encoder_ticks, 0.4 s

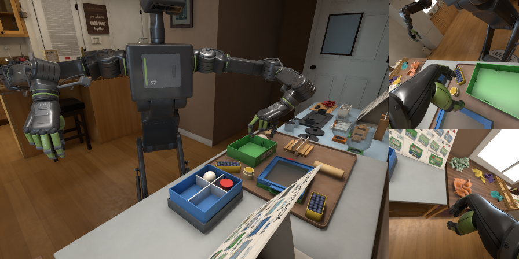R joints 57 78 -51 120 67 -74 40, 442 -345 219, -7 0 -100, 100 1 -7, 17, tips 15 31 125, 24 63 125, 6 63 125, -10 41 66, -21 39 60. L joints 64 74 -69 90 124 -86 -90, 385 346 157, -3 -7 -100, 22 97 -7, 65, tips 15 -9 124, 24 -89 126, 6 -89 125, -10 -40 66, -22 -39 59. Torso joints 449. Base. Camera 1046 -131 512, -88 26 -40, 28 96 0
2701,2939,1471,3411,2812,1210,2502,17,15,31,125,24,63,125,6,63,125,-10,41,66,-21,39,60,2775,2886,1266,3077,3461,1075,1026,65,15,-9,124,24,-89,126,6,-89,125,-10,-40,66,-22,-39,59,449,0,0,2048

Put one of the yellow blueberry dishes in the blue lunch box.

2701,2940,1471,3410,2812,1210,2502,17,15,31,125,24,63,125,6,63,125,-10,40,66,-21,39,59,2750,2931,1272,3184,3398,1320,1323,60,15,-9,124,24,-84,126,6,-84,125,-10,-40,66,-21,-39,60,449,0,0,2048
